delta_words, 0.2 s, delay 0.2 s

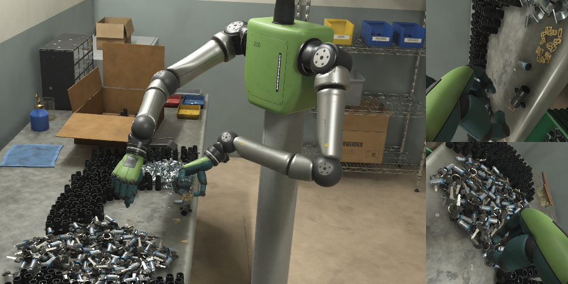R -215 767 1469, -11 99 0, -22 -3 -98, 5, tips 15 32 125, 15 61 125, 6 44 74, -10 40 66, -21 39 59. L -47 808 1591, -13 77 -62, 98 0 -19, 19, tips 17 -23 106, 17 -71 108, 6 -44 74, -10 -40 66, -21 -39 60. Camera 865, 2 36 93, 100 -4 0

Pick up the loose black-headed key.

R left 1 down 15 near 11 tipaway 3 cw 1 tipleft 5 open 1t500500500i500501500m500500500r500500500l500500500 L open 1t500500500i500500500m500500500r500500500l500500500
